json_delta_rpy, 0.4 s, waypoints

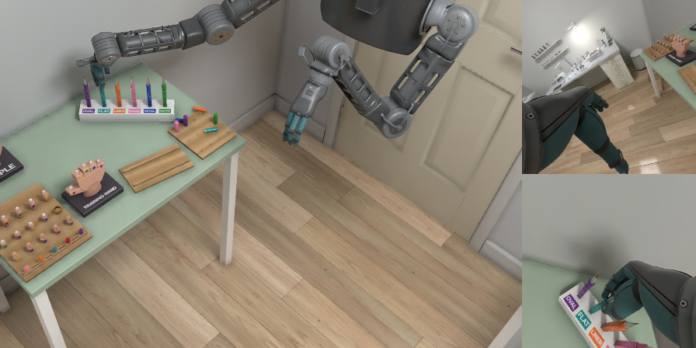R 500 -688 891, 7 8 -99, -56 -82 -11, 6, tips 15 37 124, 24 58 125, 6 57 125, -10 42 56. L 460 -3 1068, 0 0 -100, -100 0 0, 96, tips 15 12 123, 21 -106 124, 4 -106 125, -13 -107 122. Base. Camera 1612 474 2301, -58 -29 -76, -52 85 7

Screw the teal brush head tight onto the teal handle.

{"right": {"position": {"x": 0.0, "y": -0.3, "z": -0.1}, "rotation": {"roll": -0.1, "pitch": 0.5, "yaw": -20.4}, "grip": 0.00, "thumb": {"thumb_x": 1.7, "thumb_y": 9.1, "thumb_z": -2.5}, "index": {"index_x": -1.1, "index_y": -4.8, "index_z": -1.7}, "middle": {"middle_x": 0.5, "middle_y": -5.1, "middle_z": -2.1}, "ring": {"ring_x": 0.0, "ring_y": 0.2, "ring_z": -0.5}}, "left": {"position": {"x": -0.1, "y": -0.2, "z": 0.2}, "rotation": {"roll": 0.0, "pitch": 0.1, "yaw": 0.0}}, "base": {"forward": 0.0, "left": 0.2, "turn_left": 0.0}}
